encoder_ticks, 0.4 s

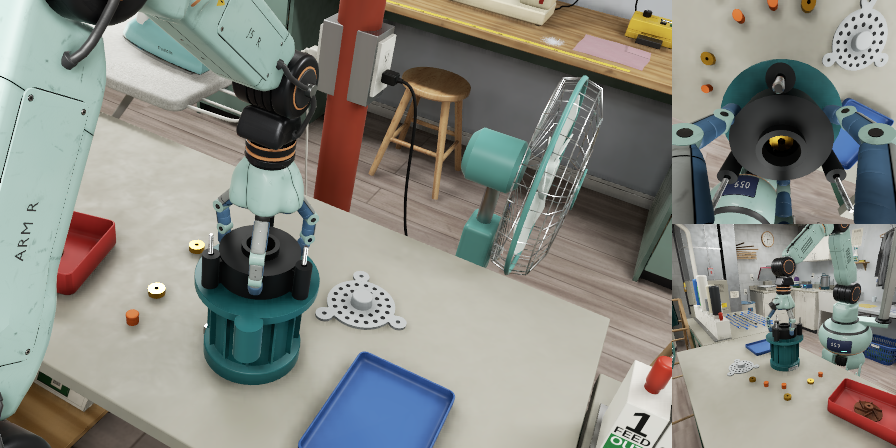R joints 23 15 107 5 50 94, 410 -175 175, 1 0 -100, -49 -87 0, 101, tips 0 -61 147, 49 27 147, -51 29 147. Torso joints 248. Base. Camera -286 -227 733, 82 -4 -58, 4 -99 13
2307,2219,3261,2100,2611,3118,101,0,-61,147,49,27,147,-51,29,147,248,0,0,2048

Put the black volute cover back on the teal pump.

2307,2222,3263,2100,2607,3118,87,-1,-49,147,37,19,146,-37,20,147,248,0,0,2048
